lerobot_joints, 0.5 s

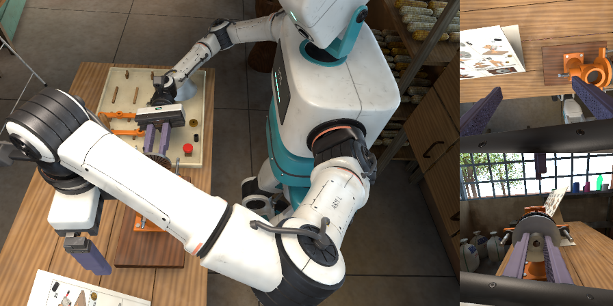R joints 54 35 -75 96 -25 31 -84, 444 100 158, 1 100 -1, 98 -1 -21, 26. L joints 134 50 -114 80 -65 106 -150, 470 350 311, 0 0 -100, 4 -100 0, 128. Torso joints 354. Base. Camera 305 577 835, -6 -59 -80, -100 2 6
{"right_j1.pos": 54.2, "right_j2.pos": 34.9, "right_j3.pos": -74.9, "right_j4.pos": 96.2, "right_j5.pos": -24.5, "right_j6.pos": 31.1, "right_j7.pos": -83.6, "right_grip.pos": 20, "left_j1.pos": 133.8, "left_j2.pos": 50.2, "left_j3.pos": -113.6, "left_j4.pos": 80.3, "left_j5.pos": -65.3, "left_j6.pos": 105.9, "left_j7.pos": -149.9, "left_grip.pos": 100, "t1.pos": 354.4, "forward.pos": 0.0, "left.pos": 0.0, "turn_left.pos": 0.0}

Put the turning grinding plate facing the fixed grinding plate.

{"right_j1.pos": 54.7, "right_j2.pos": 32.5, "right_j3.pos": -75.4, "right_j4.pos": 95.5, "right_j5.pos": -25.2, "right_j6.pos": 29.4, "right_j7.pos": -83.0, "right_grip.pos": 0, "left_j1.pos": 133.8, "left_j2.pos": 50.2, "left_j3.pos": -113.6, "left_j4.pos": 80.3, "left_j5.pos": -65.3, "left_j6.pos": 105.9, "left_j7.pos": -149.9, "left_grip.pos": 100, "t1.pos": 354.5, "forward.pos": 0.0, "left.pos": 0.0, "turn_left.pos": 0.0}
